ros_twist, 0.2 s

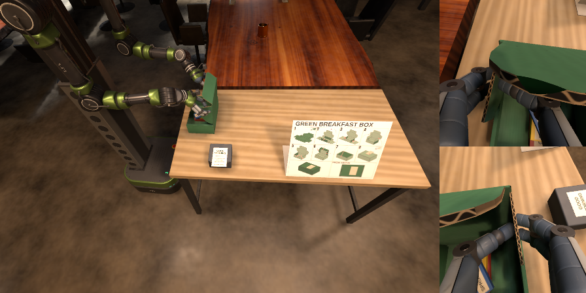R 582 -96 987, 72 -3 -69, -2 -100 2, 0, tips 0 -4 141, 12 10 144, -12 11 145. L 582 104 985, 71 6 -70, 7 -100 -1, 0, tips 0 -11 137, 12 -24 147, -12 -26 145. Base. Camera 808 -881 1817, -13 55 -82, 99 12 -7

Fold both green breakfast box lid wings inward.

right_twist: {linear: {x: -0.011, y: 0.014, z: -0.004}, angular: {x: 0.04, y: -0.16, z: 0.58}}
right_gripper: {position: 0.000}
right_thumb: {thumb_x: 0.000, thumb_y: 0.000, thumb_z: 0.000}
right_index: {index_x: 0.000, index_y: -0.008, index_z: -0.003}
right_middle: {middle_x: 0.000, middle_y: 0.000, middle_z: 0.000}
left_twist: {linear: {x: -0.019, y: -0.011, z: -0.007}, angular: {x: 0.00, y: -0.46, z: -0.13}}
left_gripper: {position: 0.000}
left_thumb: {thumb_x: 0.000, thumb_y: 0.000, thumb_z: 0.000}
left_index: {index_x: 0.000, index_y: 0.004, index_z: -0.007}
left_middle: {middle_x: 0.000, middle_y: 0.000, middle_z: 0.000}
cmd_vel: {linear: {x: 0.000, y: 0.000}, angular: {z: 0.00}}
